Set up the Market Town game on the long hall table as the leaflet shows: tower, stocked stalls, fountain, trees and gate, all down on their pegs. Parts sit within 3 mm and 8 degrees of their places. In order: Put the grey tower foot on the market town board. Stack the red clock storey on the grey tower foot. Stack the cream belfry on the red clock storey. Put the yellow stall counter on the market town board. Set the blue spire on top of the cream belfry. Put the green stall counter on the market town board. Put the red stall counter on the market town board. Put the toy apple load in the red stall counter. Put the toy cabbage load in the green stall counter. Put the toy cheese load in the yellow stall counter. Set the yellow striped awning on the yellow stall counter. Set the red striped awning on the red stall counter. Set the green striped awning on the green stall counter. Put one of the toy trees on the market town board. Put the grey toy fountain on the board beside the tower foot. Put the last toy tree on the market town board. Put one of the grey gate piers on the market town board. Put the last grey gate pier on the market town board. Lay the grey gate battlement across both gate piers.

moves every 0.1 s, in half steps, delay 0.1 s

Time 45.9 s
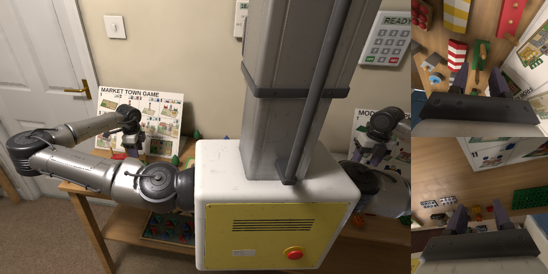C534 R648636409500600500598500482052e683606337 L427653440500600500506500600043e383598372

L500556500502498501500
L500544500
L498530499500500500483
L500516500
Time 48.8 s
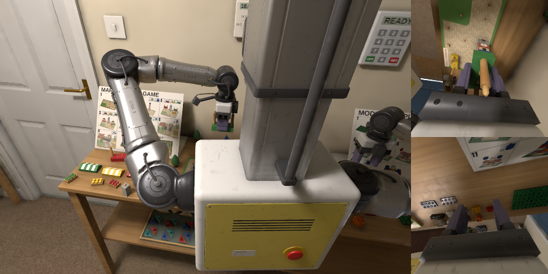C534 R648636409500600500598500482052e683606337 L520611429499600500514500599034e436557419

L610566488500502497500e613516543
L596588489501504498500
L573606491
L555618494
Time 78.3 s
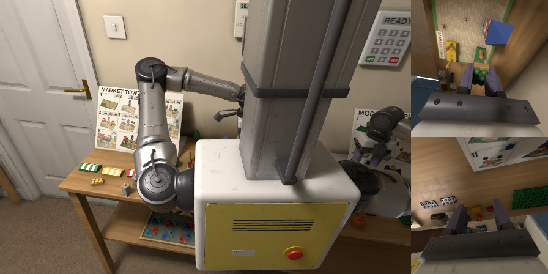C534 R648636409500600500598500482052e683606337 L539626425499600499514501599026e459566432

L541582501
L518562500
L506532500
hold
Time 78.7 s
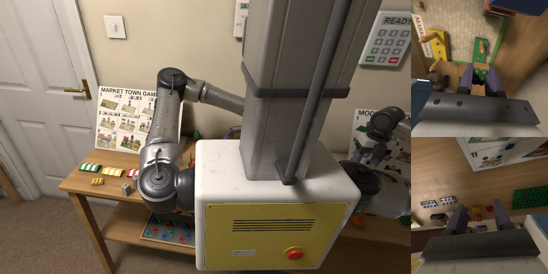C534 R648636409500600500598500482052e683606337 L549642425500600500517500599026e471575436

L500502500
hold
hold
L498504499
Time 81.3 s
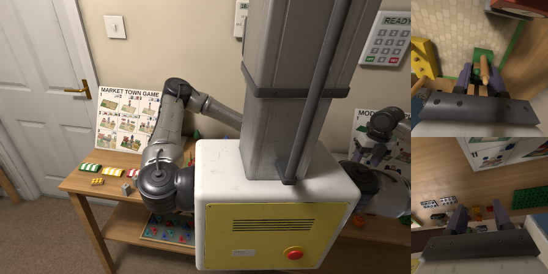C534 R648636409500600500598500482052e683606337 L549659425500600500517500599035e473584439

L500496500
L500482500
L499460502500500500509
L496432502
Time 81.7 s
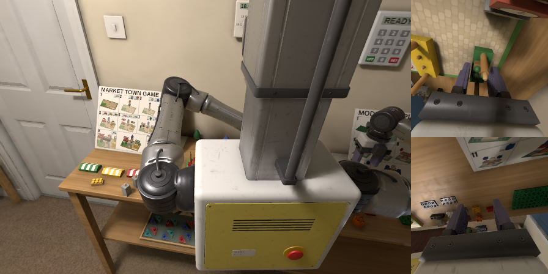C534 R648636409500600500598500482052e683606337 L549656425500600500517500599041e473583439

L487408500
L473392498500498500500
L453392497500496500500
L429400494500496500500e418442467
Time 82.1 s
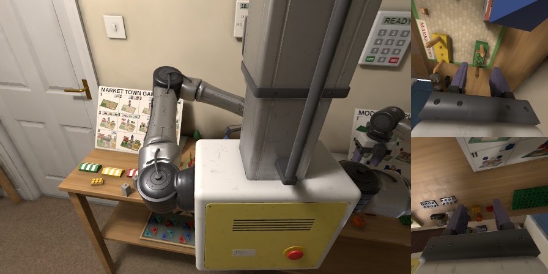C534 R648636409500600500598500482052e683606337 L545636425500600500516500599046e467573436

L411418493499496502500e403454462
L394438492499494502500e389472458
L384456491499492502500e381490454
L377472490499492502500e375502446
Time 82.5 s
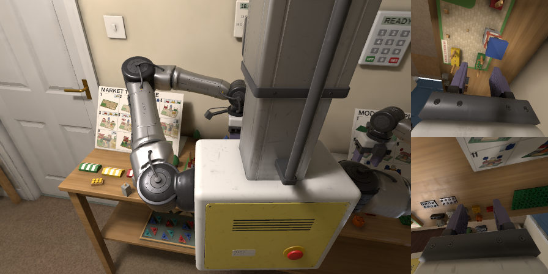C534 R648636409500600500598500482052e683606337 L525620423500600500512499599046e447564428

L376486492499492502500e372516441
L374496490500492500500e375526431
L374506490500492500500e379536423
L372514491499492502500e388546415
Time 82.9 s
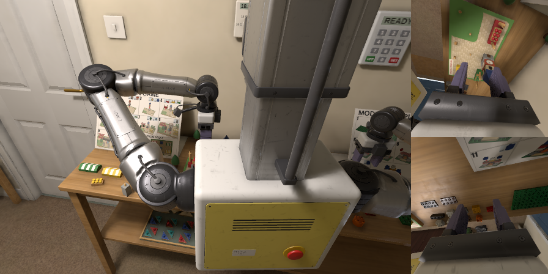C534 R648636409500600500598500482052e683606337 L498617421501600501507499600046e420566414

L373520492499492502500e393554406
L374524490499492502500e401560397
L376530489499492502500
L377534490499490502500
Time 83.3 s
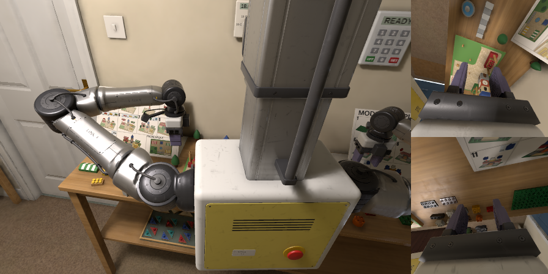C534 R648636409500600500598500482052e683606337 L471621419501600500501500600046e396578394

L376538492499490502500
L377540490500492503500
L379544491500492503500
L382548491499492502500
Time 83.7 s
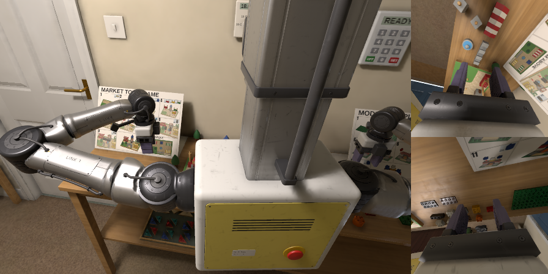C534 R648636409500600500598500482052e683606337 L448627417501600500495500600046e383594370

L382550491499492502500
L382552491500492503500
L382558491502494501500e503544413
L387562491500494500500e504538424
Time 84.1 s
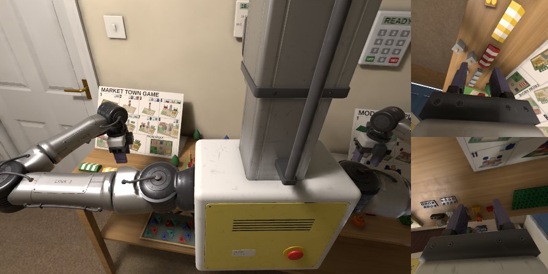C534 R648636409500600500598500482052e683606337 L420639415500600500489500599046e379605348

L392564492e506530440
L399570493500498503500
L414568493500498503500
L444558495
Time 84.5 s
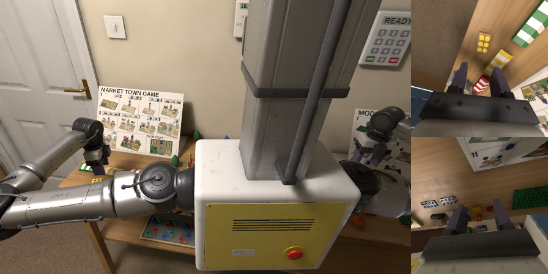C534 R648636409500600500598500482052e683606337 L398653413501600500486500599046e380612334

L470542498
L488522498
hold
hold
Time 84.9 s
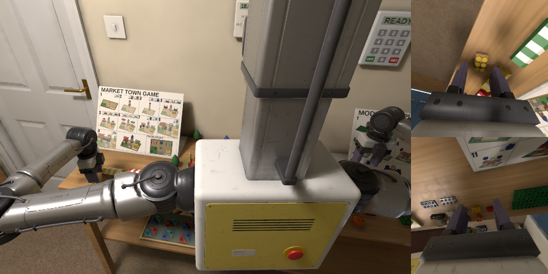C534 R648636409500600500598500482052e683606337 L393660412500600500486500599046e381612331

hold
L497512500
L496524502
L496532502
L499534502500500500490
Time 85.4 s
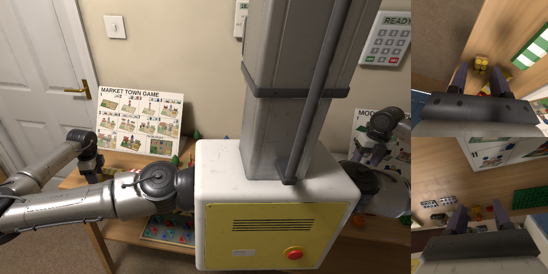C534 R648636409500600500598500482052e683606337 L392662412500600500486500599046e381612331

L500530500
L501522498500500500472e500504500
L500512500e500506500
L500506500e501508498
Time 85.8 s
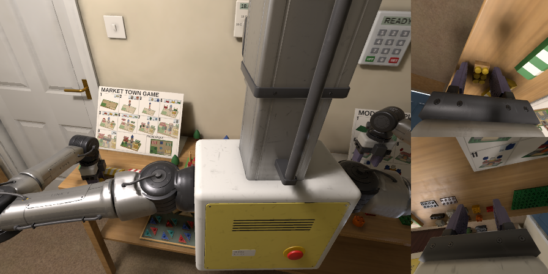C534 R648636409500600500598500482052e683606337 L392668412500600500486500599046e381612332

Le500500500
hold
hold
hold
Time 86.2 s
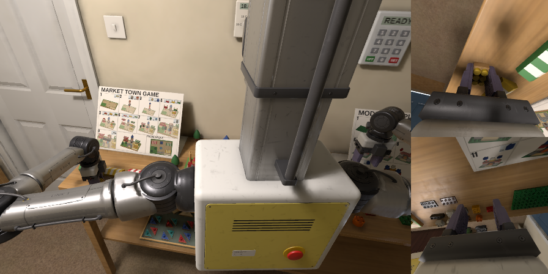C534 R648636409500600500598500482052e683606337 L392669412500600500486500599026e381612332

hold
hold
L502484501
L510466503
L538450508
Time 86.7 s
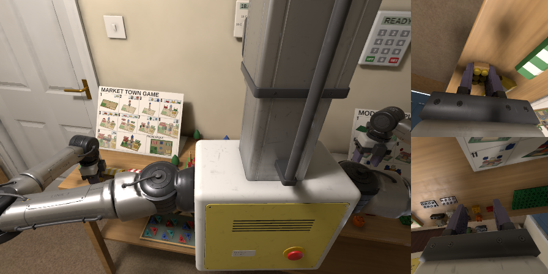C534 R648636409500600500598500482052e683606337 L392667412500600500486500599026e381612332

L569446514500502500500
L595450518
L609458520500504500500
L615466516500506500490
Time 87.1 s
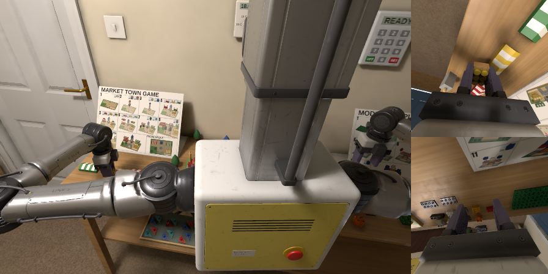C534 R648636409500600500598500482052e683606337 L408656416499600500487500599026e380610337

L617470513498508499500
L620474510498508499500
Re502500501 L621478509500508497500e510460600
L621480506500510497500e518452605
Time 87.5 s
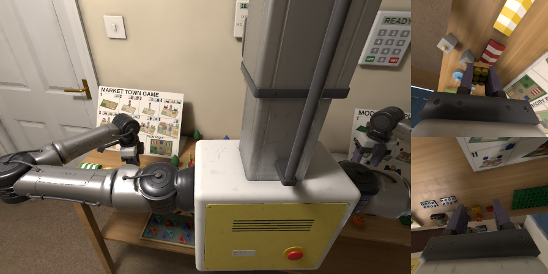C534 R648636409500600500598500482052e683606337 L434650418499600500492500600026e379604355

Re501496498 L621480503501510498500
L622482499500508500500
L623484494498510499500
L623488491498510499500
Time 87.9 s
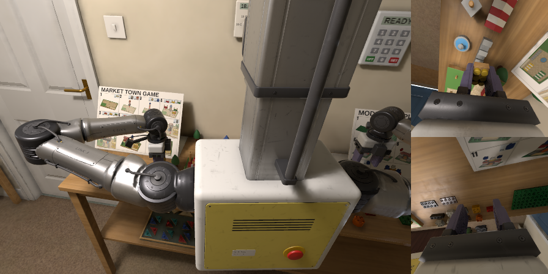C534 R648636408500600500598500482052e683606337 L460646418499600500499500600026e385594379

L623488489500510497500e582454622
L624488484500508497500e596454619
L622488483501508498500e610458612
L623492479498510499500e622464604
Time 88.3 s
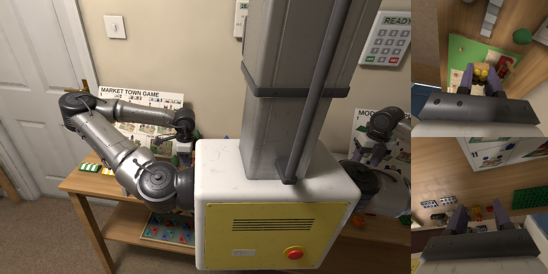C534 R648636409500600500598500482052e683606337 L486643416499600500506500600026e403584406

L621492475498510499500e629470592
L621494472500508497500e635474578
L621494469500508497500e641478565
L619496465500508497500e643482551
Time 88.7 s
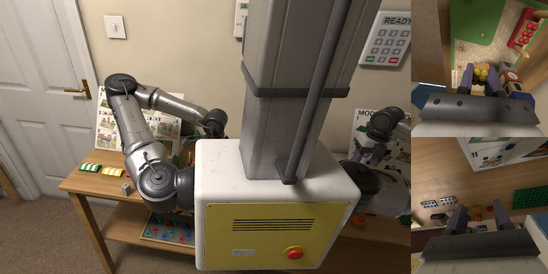C534 R648636409500600500598500482052e683606337 L511641410499600500513500599026e430577426

L618500464500506500500
L612502461
L603506462500502497500
L578510470500502497500
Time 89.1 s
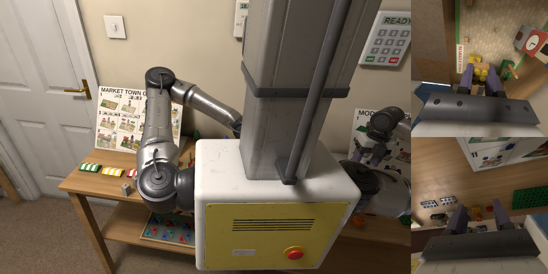C534 R648636409500600500598500482052e683606337 L535641402499600500516500599026e461574435

L550512482
L525508492
hold
hold
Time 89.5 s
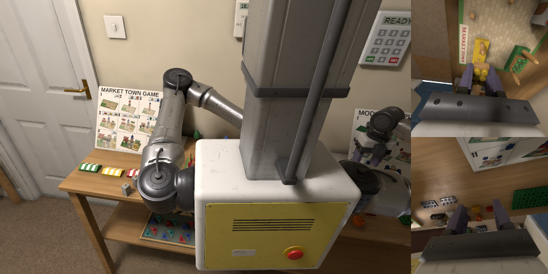C534 R648636409500600500598500482052e683606337 L545643399500600500517500599026e476575436

hold
L500504500
L498514499
L498534499
L500550500e512524508
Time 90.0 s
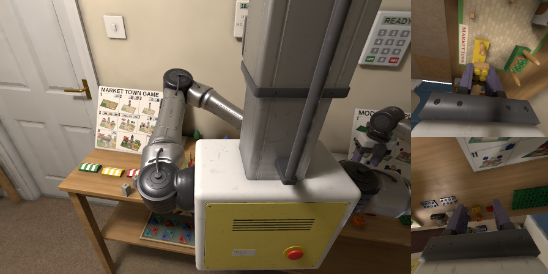C534 R648636409500600500598500482052e683606337 L544645398500600500517500599026e476576437

L500554500e513526506
L500548500e509530508
L500536500e509522505
L500522500
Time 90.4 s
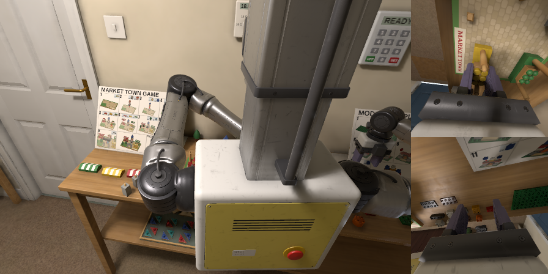C534 R648636409500600500598500482052e683606337 L544656398500600500517500599026e478582438

L500514500
L500508500
L500504500
L500504500
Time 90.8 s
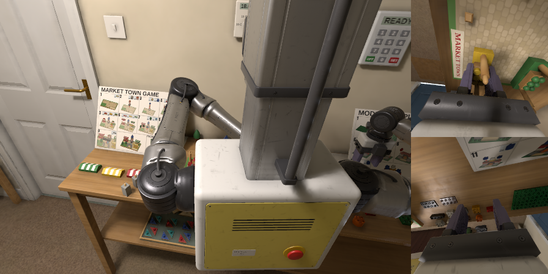C534 R648636409500600500598500482052e683606337 L544659398500600500517500599026e479584439

hold
hold
L500500500
hold
hold
hold
L500500500500500500511
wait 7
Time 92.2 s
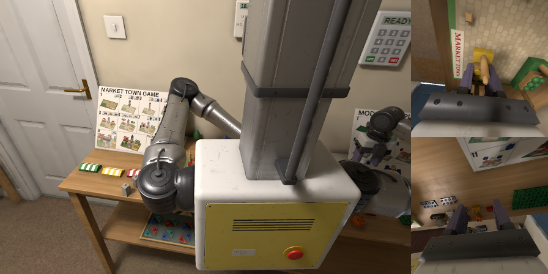C534 R648636409500600500598500482052e683606337 L544659398500600500517500599026e479584439

hold
hold
L500496500
L500482500
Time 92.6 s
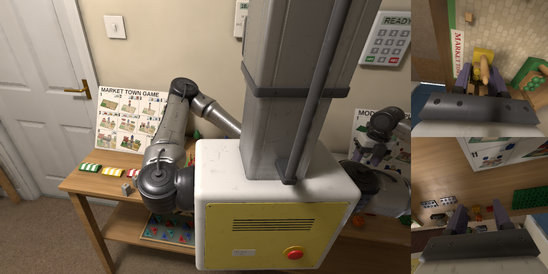C534 R648636409500600500598500482052e683606337 L544659398500600500517500599037e479584439

L497464503500500500525
L488440508
L468426520
L436430535
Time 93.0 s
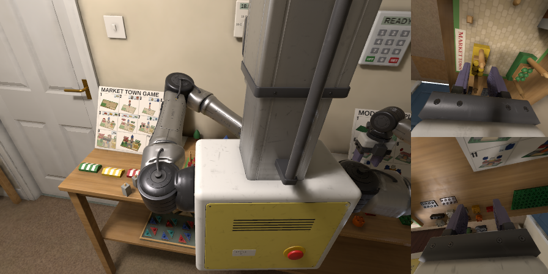C534 R648636409500600500598500482052e683606337 L543649400500600500517500599037e476579438

L410444547
L398460552
L392474553e358496460
L386486550e360504449
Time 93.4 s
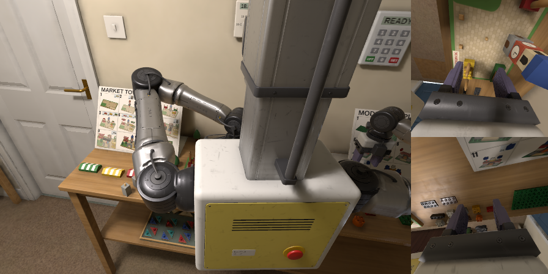C534 R648636409500600500598500482052e683606337 L526639408500600500517500599062e451574433

L383492548
L382498544
L383504539
L380506537e385534413
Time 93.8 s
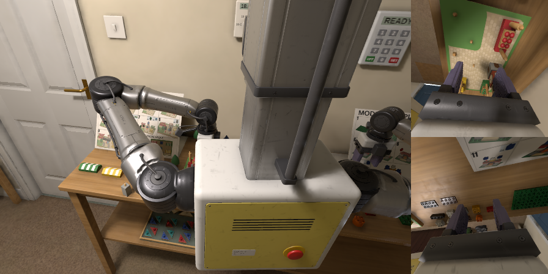C534 R648636409500600500598500482052e683606337 L499636419501600500517500599062e421577420

L379510534e396534406
L379512528502502501500e410536402
L379516525
L377518521
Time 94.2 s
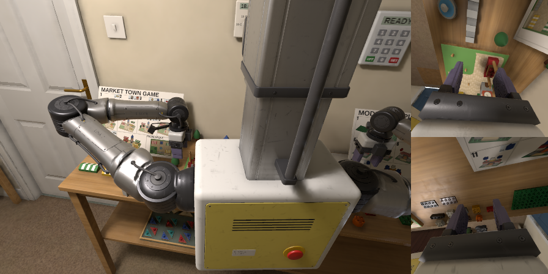C534 R648636409500600500598500482052e683606337 L473638426501600500518500598062e398585400

L375520517499500502500
L376522513
L377526511
L377528506
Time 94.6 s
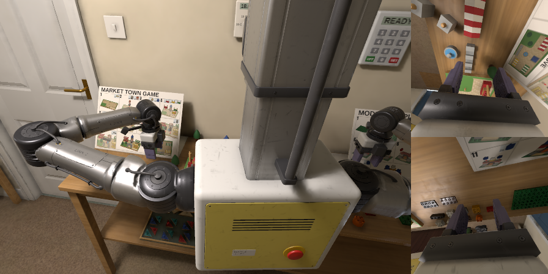C534 R648636409500600500598500482052e683606337 L447642429501600500518500598062e385595378

L377532503500502503500
L378536499
L380540495
L390544493
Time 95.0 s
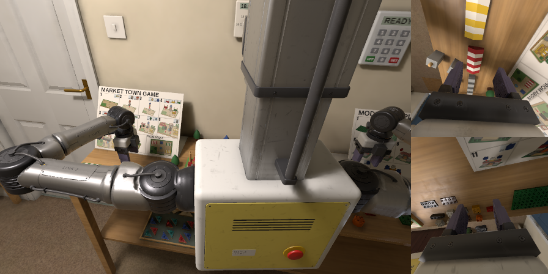C534 R648636409500600500598500482052e683606337 L424648429500600500519500598062e380602360

L407546492
L439544495
L467536496
L487520500
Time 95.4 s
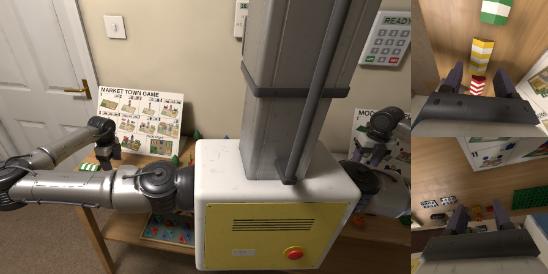C534 R648636408500600500598500482052e683606337 L404658427500600500519500598062e379606350

hold
hold
hold
L500510500
L500522500
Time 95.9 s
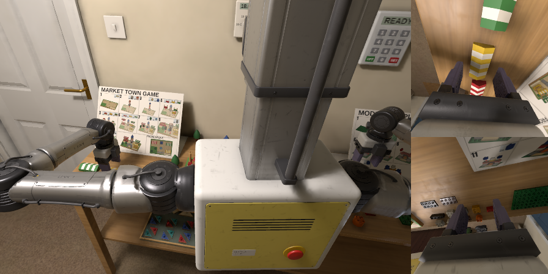C534 R648636409500600500598500482052e683606337 L403660427500600500519500598062e379606350

L500532500
L500534500500500500490
L500528500
L500522500500500500472
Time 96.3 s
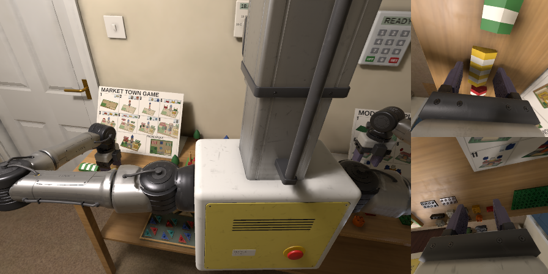C534 R648636409500600500598500482052e683606337 L403665427500600500519500598062e379606350

L500512500
L500506500
hold
hold
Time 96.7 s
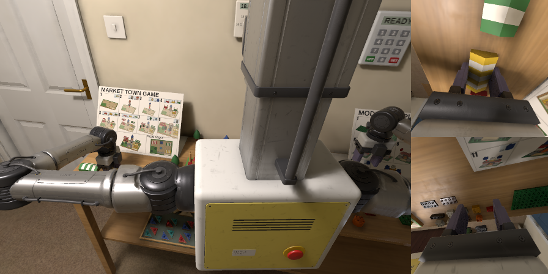C534 R648636409500600500598500482052e683606337 L403669427500600500519500598041e379606351

L500486500
L506468502500500500490
L531450503
L563442506
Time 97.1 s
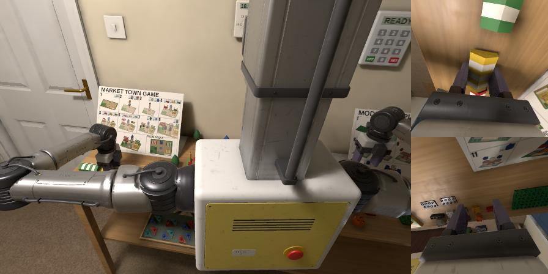C534 R648636408500600500598500482052e683606337 L404664427500600500519500598041e379606351

L593446508
L613454509
L620462507
L624468503500498497500
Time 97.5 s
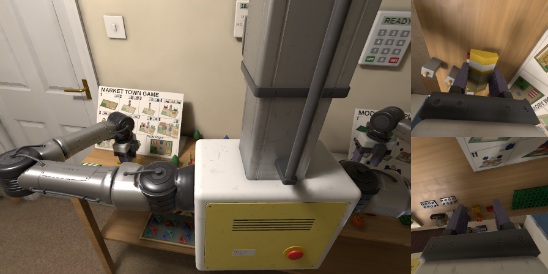C534 R648636409500600500598500482052e683606337 L425653429499600500519500598041e380604359

L625474498e524474589
L626476494e530468594
Re500500500 L626478491500500500500
L625482486
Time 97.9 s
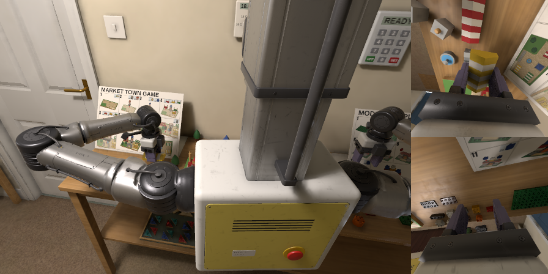C534 R648636409500600500598500482052e683606337 L452648429500600500518500598041e385599378

L626482481
L626486478
L624486474
L625488470
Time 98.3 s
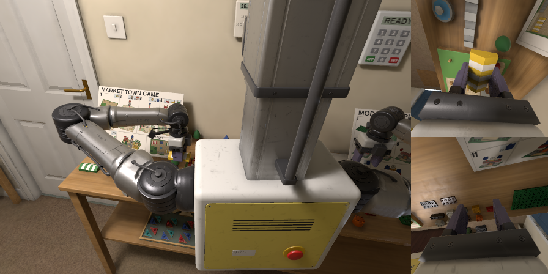C534 R648636409500600500598500482052e683606337 L479644425499600500518500598041e398592402

L624490466500498497500
L623490463e621472590
L622492459e631474580
L621494456e642474568
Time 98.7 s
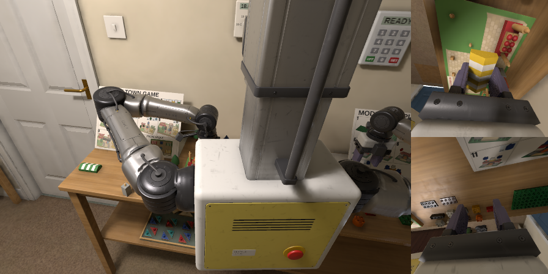C534 R648636409500600500598500482052e683606337 L505641417500600500517500598041e421587423

L618496451
L616496447
L612500446
L604504449
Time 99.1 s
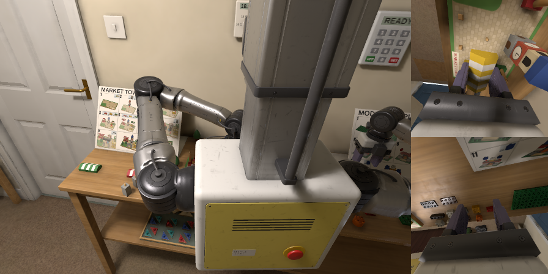C534 R648636409500600500598500482052e683606337 L530641407500600500517500598041e451582436

L579510460
L550512472
L524508487
L508504496
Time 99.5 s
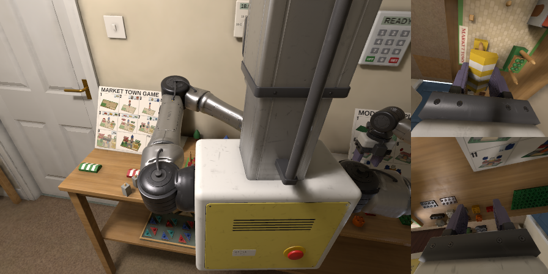C534 R648636409500600500598500482052e683606337 L544643399500600500518500598041e473582438

hold
hold
L500506500
L500512500
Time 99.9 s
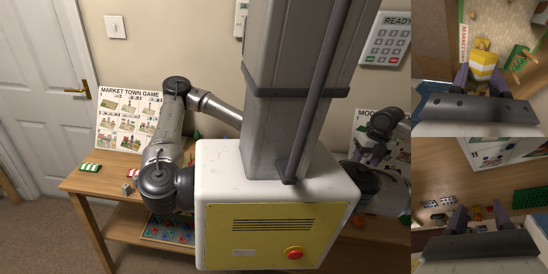C534 R648636409500600500598500482052e683606337 L545643399500600500517500598041e475583439

L498516499
L498516499
L500512500
L502508501
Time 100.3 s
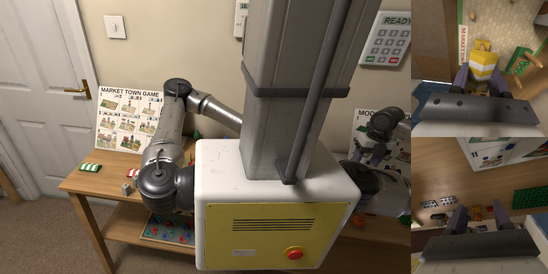C534 R648636409500600500598500482052e683606337 L544646398500600500517500598041e475584439

L502506501
L500506500
hold
hold
L500500500
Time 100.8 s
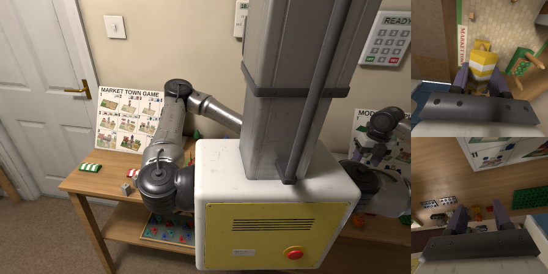C534 R648636409500600500598500482052e683606337 L545647399500600500517500598041e475585439

hold
hold
hold
L500500500500500500512
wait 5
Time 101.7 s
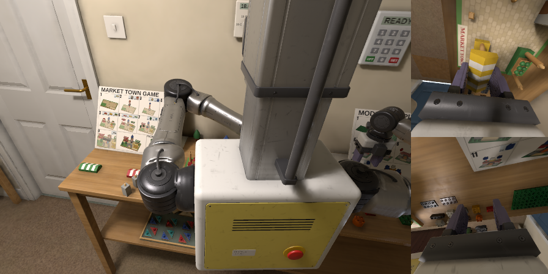C534 R648636409500600500598500482052e683606337 L545647399500600500517500598048e475585439

L500494500500500500540
L500482500500500500540
L493462502500498500532
L478438505500496500500
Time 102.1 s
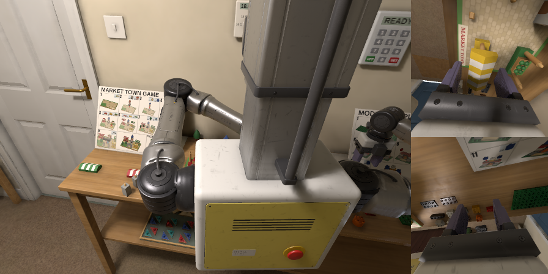C534 R648636409500600500598500482052e683606337 L545646399500600500517500598067e475584439

L454426511500492500500
L421432519500482500500
L394448526499472502500
L382466528499462502500
